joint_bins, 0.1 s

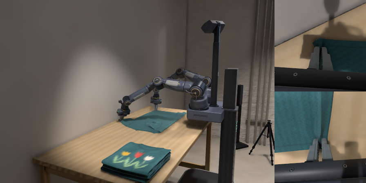R joints 16 70 19 63 -48 55 -70, 611 -235 15, 1 0 -100, 100 0 1, 7. L joints -2 86 -57 44 -102 -49 100, 736 269 17, 43 -26 -86, -52 -86 -1, 4. Torso joints 585. Base. Camera -375 2023 604, 47 -87 -16, -88 -47 0

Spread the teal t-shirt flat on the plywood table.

128 128 128 128 128 128 128 17 128 128 128 128 128 128 128 13 128 128 128 128
